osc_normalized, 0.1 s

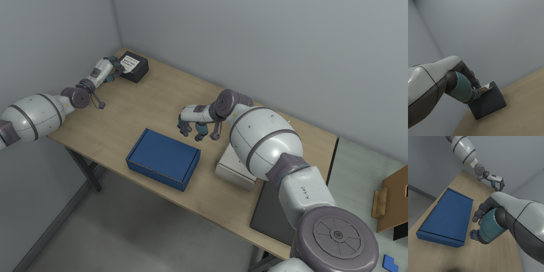R 767 -15 180, -1 0 -100, 9 100 0, 24, tips 21 36 153, 30 80 155, 6 80 154. L 961 458 97, 80 0 -61, -61 0 -80, 0, tips 21 -49 152, 31 -65 155, 6 -67 154. Base. Camera 284 -232 987, 52 18 -84, 45 -89 8

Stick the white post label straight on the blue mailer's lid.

[0.000, 0.000, 0.000, 0.000, 0.000, 0.000, 0.59, 0.000, 0.000, 0.000, 0.000, 0.000, 0.000, 0.000, 0.000, 0.000, -0.060, -0.006, 0.080, 0.000, 0.000, 0.000, 1.00, 0.000, 0.000, 0.000, 0.000, 0.000, 0.000, 0.000, 0.000, 0.000, -0.002, 0.001, 0.000]
